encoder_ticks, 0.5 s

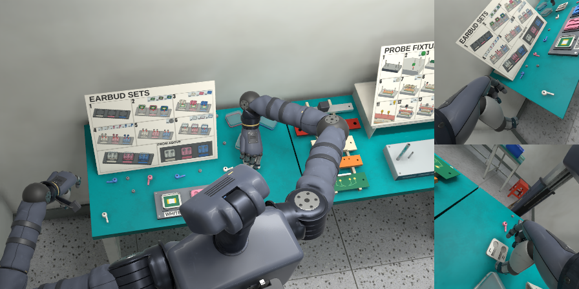R joints 73 47 -99 77 109 -94 -138, 444 -308 43, 0 0 -100, -97 26 0, 40, tips 14 9 125, 15 85 125, 6 44 74, -10 40 66, -22 39 60. L joints 23 69 -31 110 79 -55 -16, 482 310 128, 0 -1 -100, -74 67 -1, 40, tips 15 -9 124, 15 -85 125, 6 -43 74, -10 -40 66, -21 -39 60. Torso joints 734. Base. Camera -299 273 1659, 44 -26 -86, -39 -92 7
2880,2586,924,2926,3288,982,483,40,14,9,125,15,85,125,6,44,74,-10,40,66,-22,39,60,2310,2834,1699,3302,2952,1425,1870,40,15,-9,124,15,-85,125,6,-43,74,-10,-40,66,-21,-39,60,734,0,0,2048

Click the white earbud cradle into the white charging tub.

2848,2569,922,2896,3271,1003,458,40,14,9,124,15,84,125,6,43,74,-10,40,66,-21,39,60,2310,2834,1699,3303,2952,1425,1870,40,15,-9,124,15,-84,125,6,-43,73,-10,-40,66,-21,-39,59,734,0,0,2048
